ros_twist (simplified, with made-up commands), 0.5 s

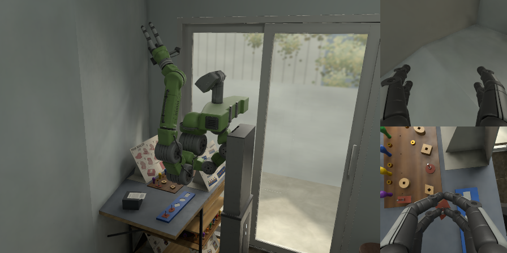R 418 -270 148, -4 -40 -92, -99 11 -1, 0, tips 18 -6 146, 18 7 146, -18 8 147, -18 -11 147. L 262 287 1102, 66 -31 68, 26 -76 -60, 126, tips 18 74 147, 18 -74 147, -18 -74 147, -18 74 147. Base. Camera -486 1486 1099, 40 -87 -28, -91 -42 2

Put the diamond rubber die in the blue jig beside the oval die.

right_twist: {linear: {x: -0.127, y: 0.203, z: -0.113}, angular: {x: 0.00, y: 0.00, z: 0.44}}
right_gripper: {position: 0.000}
right_thumb: {thumb_x: 0.000, thumb_y: 0.000, thumb_z: 0.000}
right_index: {index_x: 0.000, index_y: 0.000, index_z: 0.000}
right_middle: {middle_x: 0.000, middle_y: 0.000, middle_z: 0.000}
right_ring: {ring_x: 0.000, ring_y: 0.000, ring_z: 0.000}
left_twist: {linear: {x: 0.000, y: 0.000, z: 0.000}, angular: {x: 0.00, y: 0.00, z: 0.00}}
left_gripper: {position: 0.126}
left_thumb: {thumb_x: 0.000, thumb_y: 0.000, thumb_z: 0.000}
left_index: {index_x: 0.000, index_y: 0.000, index_z: 0.000}
left_middle: {middle_x: 0.000, middle_y: 0.000, middle_z: 0.000}
left_ring: {ring_x: 0.000, ring_y: 0.000, ring_z: 0.000}
cmd_vel: {linear: {x: 0.000, y: 0.000}, angular: {z: 0.000}}
